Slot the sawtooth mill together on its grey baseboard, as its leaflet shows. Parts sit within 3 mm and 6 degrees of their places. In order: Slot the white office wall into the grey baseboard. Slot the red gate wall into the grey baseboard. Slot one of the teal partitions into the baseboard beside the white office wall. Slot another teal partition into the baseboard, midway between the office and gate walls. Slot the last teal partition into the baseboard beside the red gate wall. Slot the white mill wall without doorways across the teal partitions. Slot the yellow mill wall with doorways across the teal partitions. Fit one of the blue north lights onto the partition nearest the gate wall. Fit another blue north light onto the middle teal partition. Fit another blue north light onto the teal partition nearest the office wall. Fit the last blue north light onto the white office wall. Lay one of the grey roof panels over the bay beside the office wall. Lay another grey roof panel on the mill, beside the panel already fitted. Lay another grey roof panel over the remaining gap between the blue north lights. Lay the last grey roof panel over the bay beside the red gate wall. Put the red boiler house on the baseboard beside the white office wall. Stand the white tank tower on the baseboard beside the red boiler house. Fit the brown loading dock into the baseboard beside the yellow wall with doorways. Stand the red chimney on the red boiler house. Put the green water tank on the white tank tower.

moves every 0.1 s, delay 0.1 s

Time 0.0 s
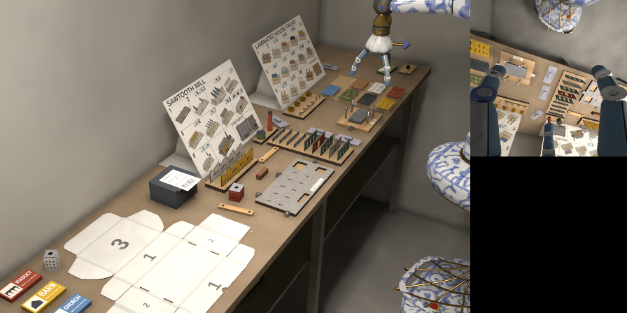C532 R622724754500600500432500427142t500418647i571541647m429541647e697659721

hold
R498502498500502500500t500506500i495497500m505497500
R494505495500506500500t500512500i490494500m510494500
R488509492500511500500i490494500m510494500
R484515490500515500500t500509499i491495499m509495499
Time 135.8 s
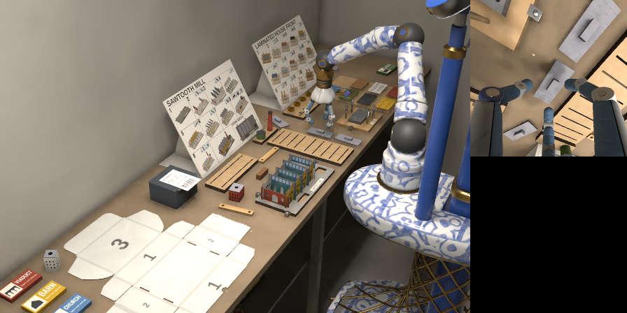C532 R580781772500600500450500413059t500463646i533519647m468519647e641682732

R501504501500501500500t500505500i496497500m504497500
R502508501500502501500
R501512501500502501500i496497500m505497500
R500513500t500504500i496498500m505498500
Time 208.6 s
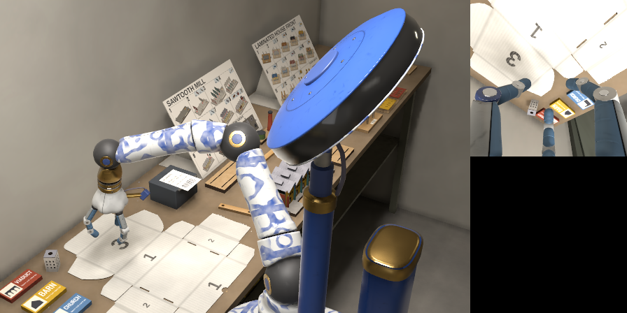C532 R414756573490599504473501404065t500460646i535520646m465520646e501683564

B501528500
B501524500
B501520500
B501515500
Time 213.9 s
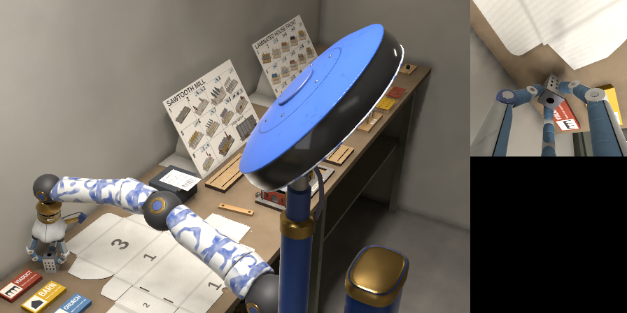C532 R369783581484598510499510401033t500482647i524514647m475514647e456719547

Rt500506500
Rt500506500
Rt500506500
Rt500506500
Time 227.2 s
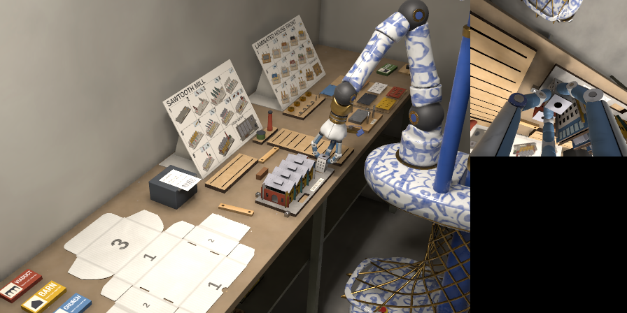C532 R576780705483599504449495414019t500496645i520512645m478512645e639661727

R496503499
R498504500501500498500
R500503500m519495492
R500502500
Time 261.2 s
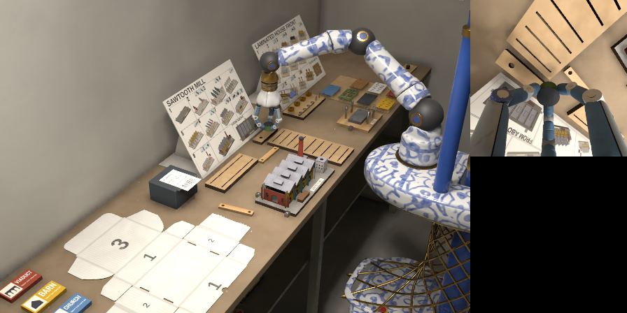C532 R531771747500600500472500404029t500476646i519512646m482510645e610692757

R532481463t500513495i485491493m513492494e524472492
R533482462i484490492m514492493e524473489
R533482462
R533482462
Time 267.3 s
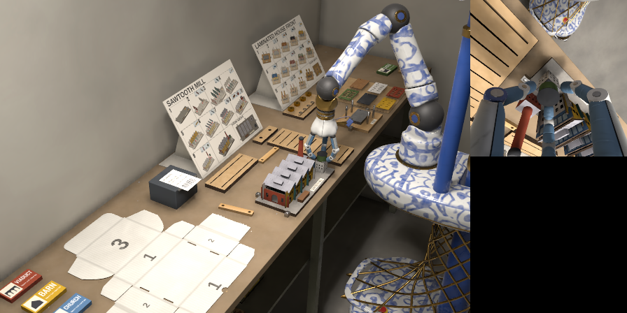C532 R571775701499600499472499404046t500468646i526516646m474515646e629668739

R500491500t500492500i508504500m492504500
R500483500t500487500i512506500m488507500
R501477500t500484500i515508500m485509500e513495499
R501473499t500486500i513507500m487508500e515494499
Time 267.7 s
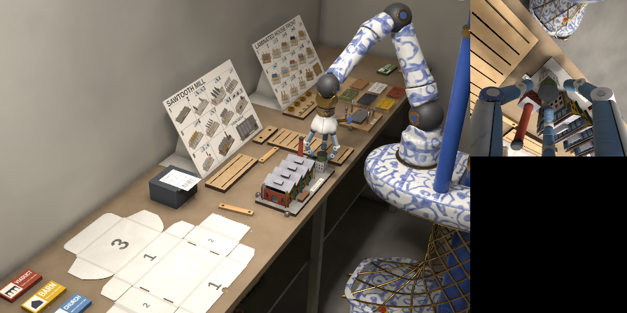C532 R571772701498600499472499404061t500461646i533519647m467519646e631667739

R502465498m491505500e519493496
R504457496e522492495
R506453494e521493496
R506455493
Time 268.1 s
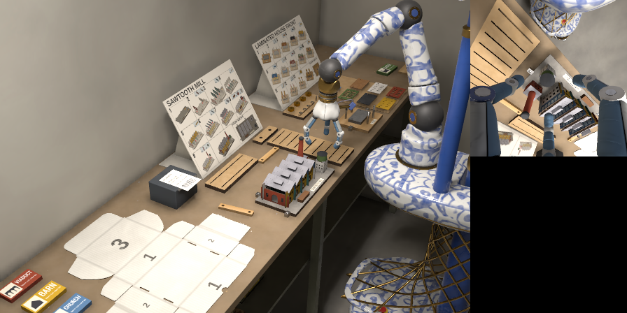C532 R572757700498600499472499404088t500448646i545526647m455526646e640664737

R506461494
R505469495
R504480496
R502489497
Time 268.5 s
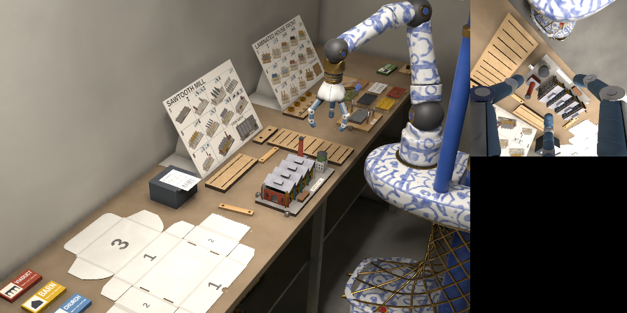C532 R575740698498600499472499404089t500447646i546526647m454526646e646662737

R501495499
hold
hold
R500500500
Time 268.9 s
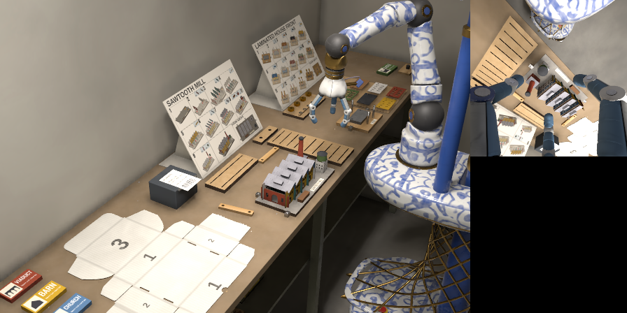C532 R575737697498600499472499404089t500447646i546526647m454526646e646662737

hold
hold
hold
hold
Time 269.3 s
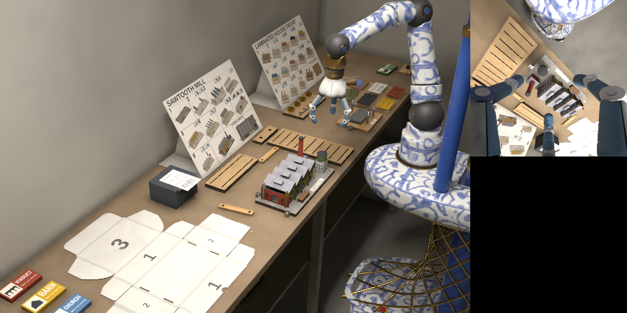C532 R575737697498600499472499404089t500447646i546526647m454526646e646662737

hold
hold
hold
hold
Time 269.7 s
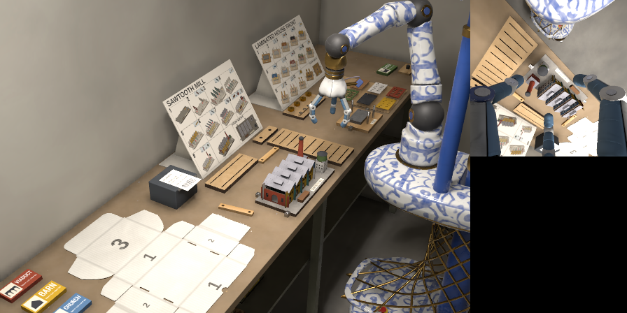C532 R575737697498600499472499404089t500447646i546526647m454526646e646662737

done
